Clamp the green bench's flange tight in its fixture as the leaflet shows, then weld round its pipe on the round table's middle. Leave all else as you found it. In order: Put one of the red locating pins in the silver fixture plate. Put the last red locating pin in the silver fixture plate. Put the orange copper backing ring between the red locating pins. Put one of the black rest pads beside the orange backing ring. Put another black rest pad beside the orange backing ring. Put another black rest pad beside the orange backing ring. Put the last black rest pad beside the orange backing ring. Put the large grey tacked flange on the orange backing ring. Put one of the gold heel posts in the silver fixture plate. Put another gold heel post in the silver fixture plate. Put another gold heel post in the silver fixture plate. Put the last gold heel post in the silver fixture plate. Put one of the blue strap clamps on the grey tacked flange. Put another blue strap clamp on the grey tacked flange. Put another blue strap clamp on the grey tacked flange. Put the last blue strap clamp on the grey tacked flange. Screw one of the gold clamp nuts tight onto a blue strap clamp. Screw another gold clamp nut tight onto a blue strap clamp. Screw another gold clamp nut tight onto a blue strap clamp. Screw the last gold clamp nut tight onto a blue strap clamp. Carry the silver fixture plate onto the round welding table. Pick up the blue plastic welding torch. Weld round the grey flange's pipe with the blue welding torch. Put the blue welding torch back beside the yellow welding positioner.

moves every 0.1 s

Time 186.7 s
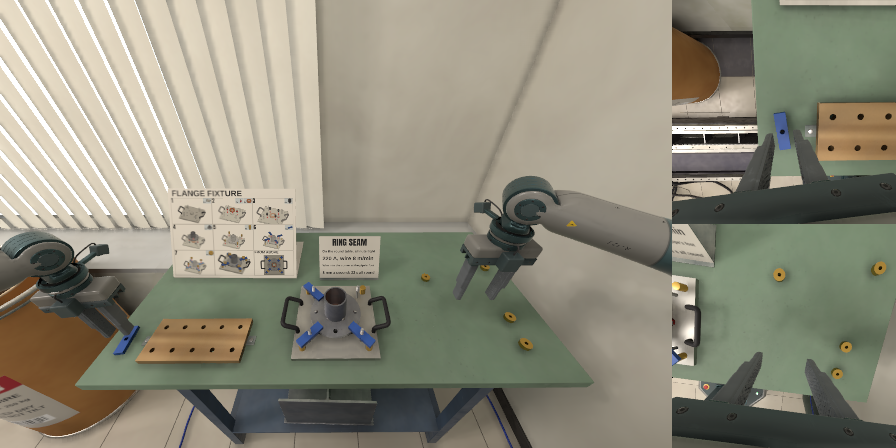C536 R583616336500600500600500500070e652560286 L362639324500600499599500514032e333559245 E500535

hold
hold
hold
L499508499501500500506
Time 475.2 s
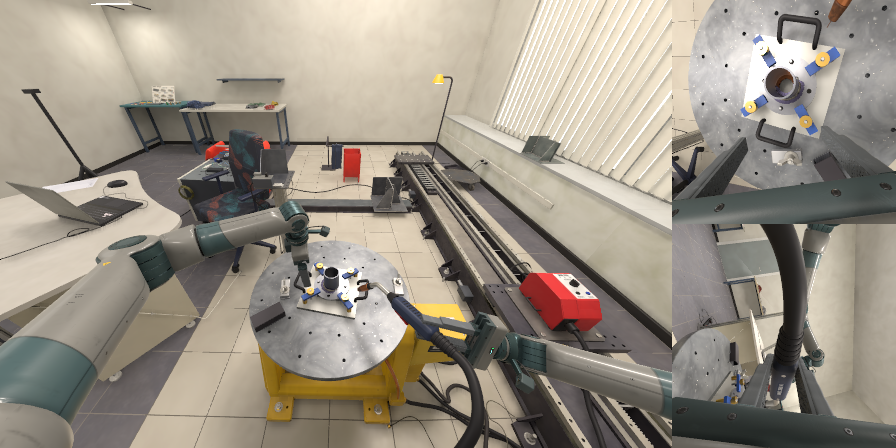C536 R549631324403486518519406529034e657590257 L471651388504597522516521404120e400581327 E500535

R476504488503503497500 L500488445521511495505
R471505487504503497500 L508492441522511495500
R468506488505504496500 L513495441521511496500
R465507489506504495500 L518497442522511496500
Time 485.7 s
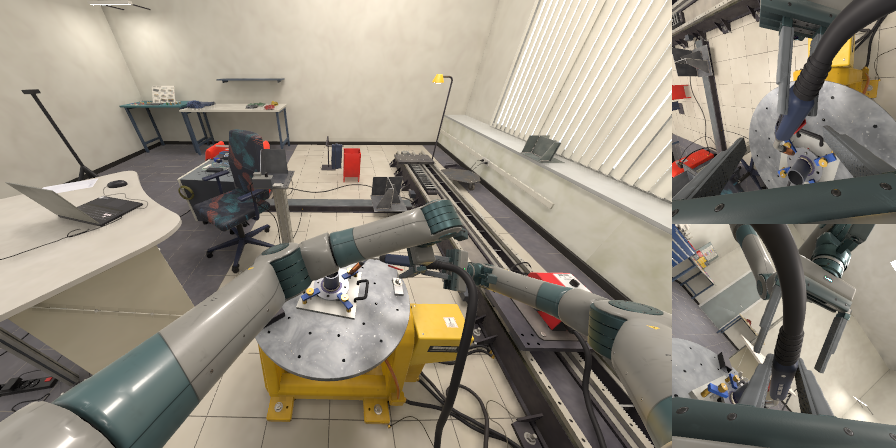C536 R558625374403476502518432571034e629596300 L547623379493586551512552415125e471586328 E500535

R510493478504504502500 L475496483497475492500e486481510
R509495476504504501500 L471500488496476492500e482480511
R507496475504504501500 L469502492495476492500e479480511
R505497474505504501500 L467504496494476492500e476481510
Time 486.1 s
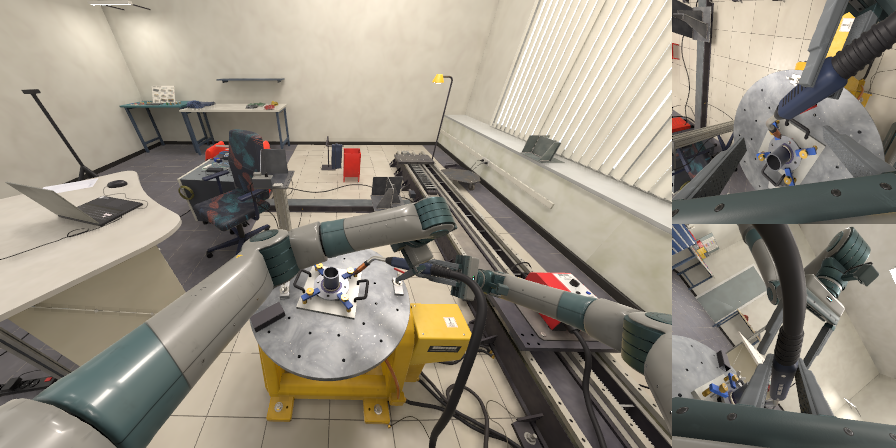C536 R561625367403476505521427565034e636595293 L538623375487588545539546420125e465580331 E500535

R503499473505504501500 L467504498493476492500e477479510
R502499473505503501500 L467505501493476492500e476479509
R501499472505503500500 L467505502493476492500e476477509
R500500472505503500500 L467505504493476493500e477476508
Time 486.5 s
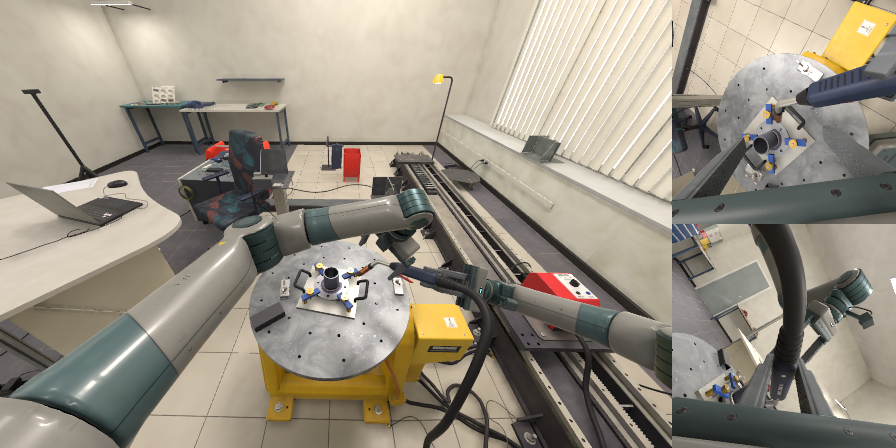C536 R562626359403476507523422559034e642594285 L528625376485592535563536431125e457574335 E500535

R498500471505504500500 L467505504493476493500e478484506
R497500471505504500500 L468505503494476493500e479494504
R495500470505504500500 L469506502494475492497e476501502
R494500470506504499500 L469507501495475492500e477504502
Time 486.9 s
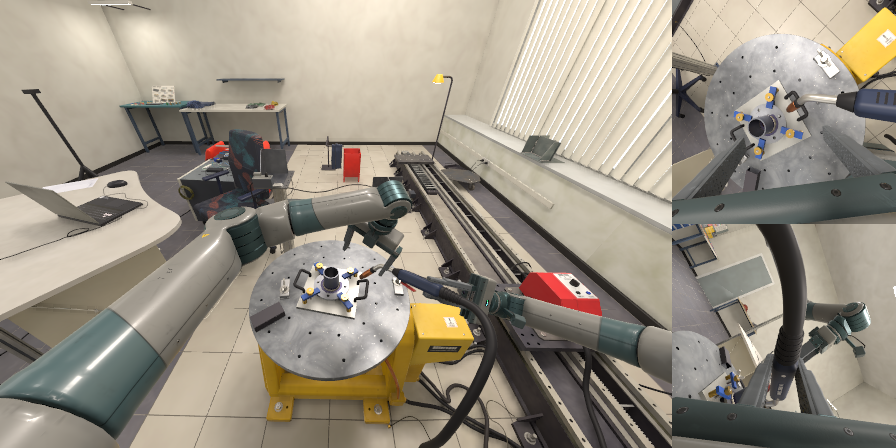C536 R561626350403477510525418551034e647592278 L518627377484596524582526449122e448570336 E500535

R493501469506504499500 L469508501495475492500
R491501470506504499500 L468510500495476493496
R490501470505504499500 L468512500495476493492
R489501471505504498500 L468515500495476493500
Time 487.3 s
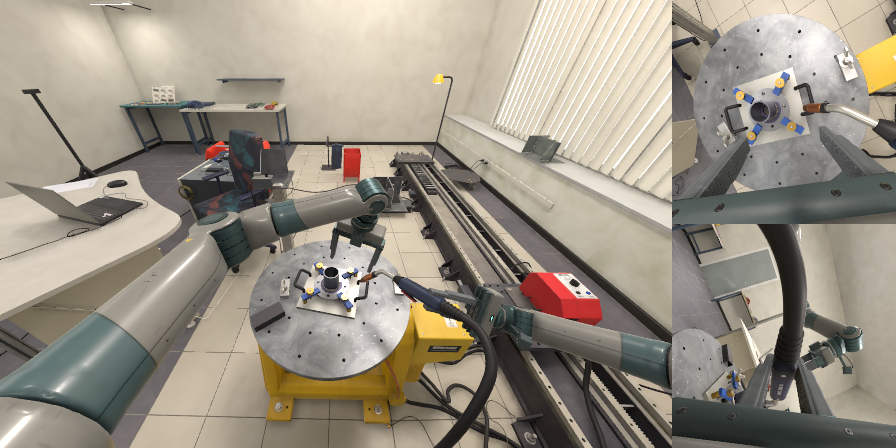C536 R559628341403479512525413544034e652591270 L509631378487598515594517472114e440573336 E500535

R488501471505503498500 L468517501496475493497
R488501472505503498500 L468522501496475493500
R487501473505503498500 L468525501496475493500
R487500475505503498500 L469531501495476493500
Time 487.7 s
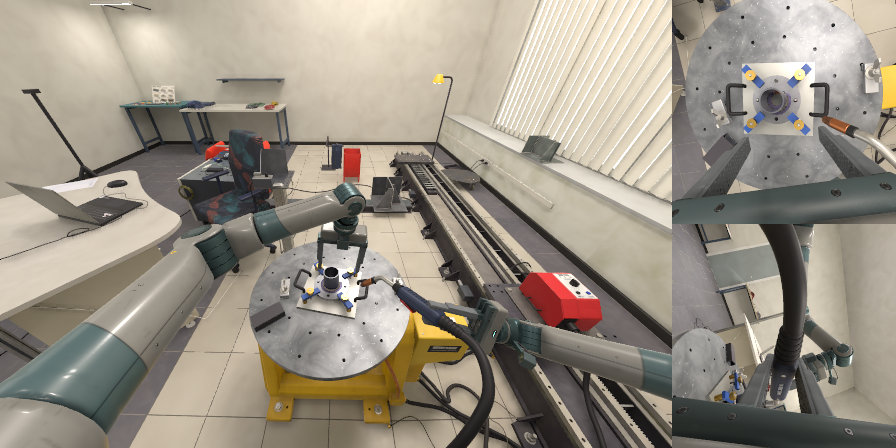C536 R556629332403482515522410536034e655589264 L499638378492599507600508498111e430580335 E500535

R487500478504503498500 L471535501496476493500
R489499482503502499500 L476540500496478493500
R492499486502502499500 L481542500497481494500e483526489
R494497491 L488536499497486496500
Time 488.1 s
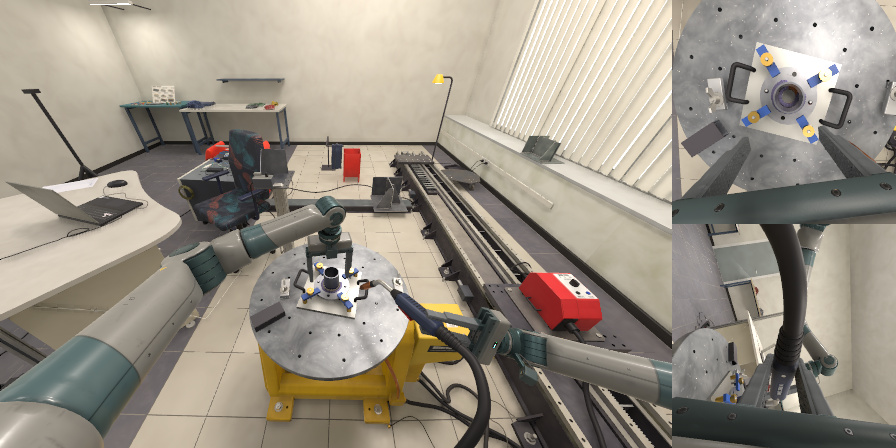C536 R553630327403484517520407531034e657588261 L492651379498600501598502522111e423589331 E500535

R496498494 L493528499498490497500
R498497497 L497516499
hold
L499502499
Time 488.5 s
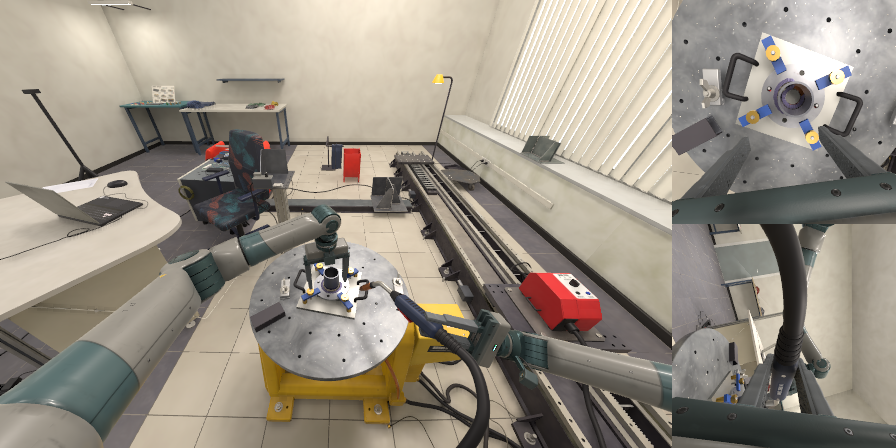C536 R552630326403485517520407531034e657588260 L491657379500600500596500528111e421593330 E500535

hold
hold
hold
hold
L499505499
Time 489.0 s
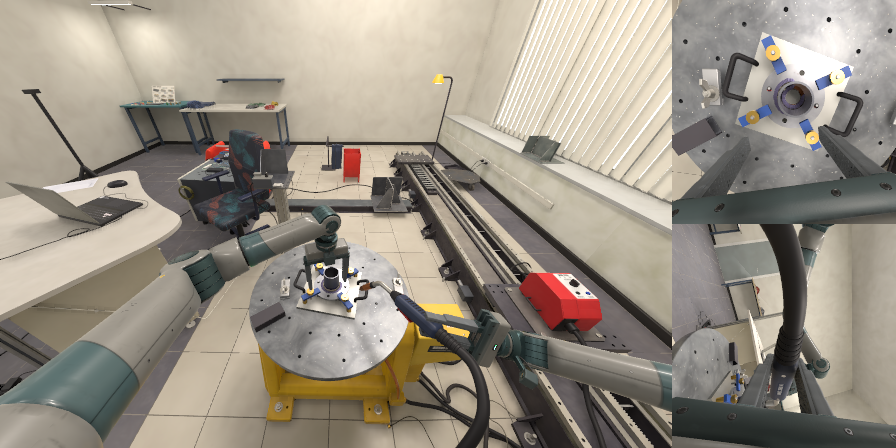C536 R552630326403485517520407531034e657588260 L491657379500600500596500528111e421593330 E500535

L499513499
L499524499
L499531499
L499534499501500500500
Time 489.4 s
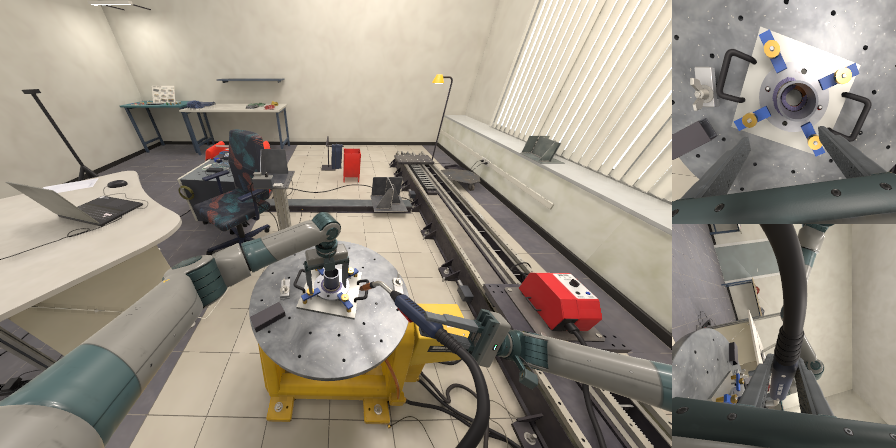C536 R552630326403485517520407531034e657588260 L491665379500600499596500528111e422596329 E500535

L499532498
L499526498
L499520498501501500500
L499512499500505500500
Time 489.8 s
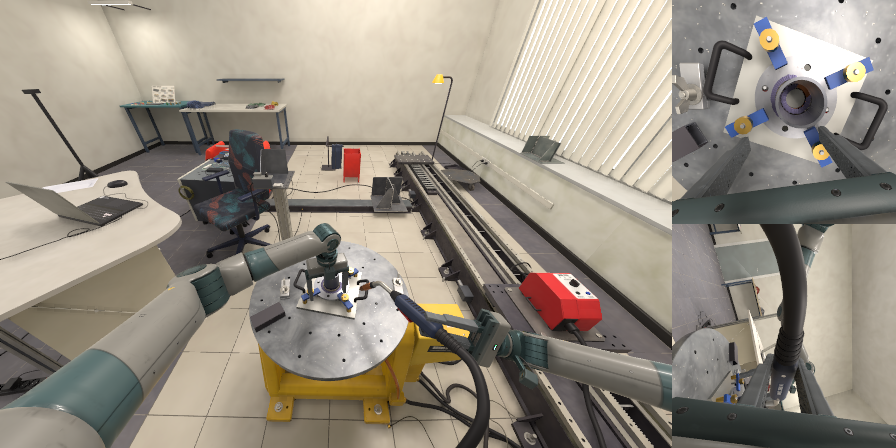C536 R552630326403485517520407531034e657588260 L491673379500600500596500527111e423601327 E500535

L499506499500510500500
L497502500500515500500
L495499500500518500500
L492498501500519500500
